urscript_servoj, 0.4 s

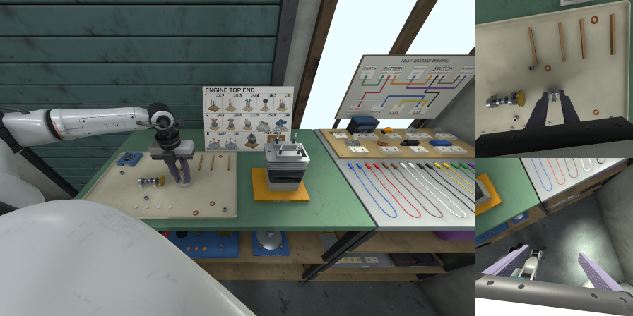R joints -27 129 46 102 -54 93 -142, 405 -302 299, 0 0 -100, 0 -100 0, 128. L joints 98 89 -108 114 -94 80 60, 353 441 43, 0 0 -100, 56 -83 0, 29. Torso joints 390. Base. Head 34 42. Camera 139 47 506, 62 42 -67, 56 -83 0
servoj([-0.4797, 2.2556, 0.7994, 1.7872, -0.9442, 1.6170, -2.4841]) # right
rq_move(0) # right
servoj([1.7066, 1.5484, -1.8833, 1.9865, -1.6382, 1.4043, 1.0392]) # left
rq_move(198) # left
set_torso([0.390])
set_base([0.000, 0.000, 0.0000])
set_head([0.5931, 0.7314])

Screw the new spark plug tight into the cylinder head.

servoj([1.7080, 1.5490, -1.8816, 1.9869, -1.6371, 1.4073, 1.0390]) # left
rq_move(255) # left
set_base([0.000, 0.000, 0.0003])
